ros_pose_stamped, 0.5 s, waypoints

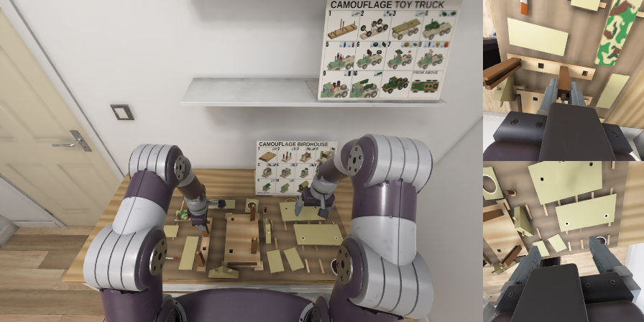R 421 -258 221, 0 0 -100, 0 -100 0, 94. L 415 169 119, 0 0 -100, 100 0 0, 25. Base. Camera 26 1 861, 73 1 -69, 2 -100 0
right_pose: {position: {x: 0.4208, y: -0.2583, z: 0.2206}, orientation: {x: 1.000, y: 0.000, z: 0.001, w: 0.000}}
right_gripper: {position: 0.0940}
left_pose: {position: {x: 0.4155, y: 0.1692, z: 0.1190}, orientation: {x: 0.706, y: 0.708, z: 0.001, w: 0.000}}
left_gripper: {position: 0.0247}
base: {forward: 0.0000, left: 0.0000, turn_left: 0.000}

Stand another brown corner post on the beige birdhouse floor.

right_pose: {position: {x: 0.4206, y: -0.2583, z: 0.2206}, orientation: {x: 1.000, y: 0.000, z: 0.002, w: 0.000}}
left_pose: {position: {x: 0.4153, y: 0.1688, z: 0.1296}, orientation: {x: 0.706, y: 0.708, z: 0.002, w: 0.001}}
left_gripper: {position: 0.0003}
base: {forward: -0.0001, left: 0.0000, turn_left: 0.000}
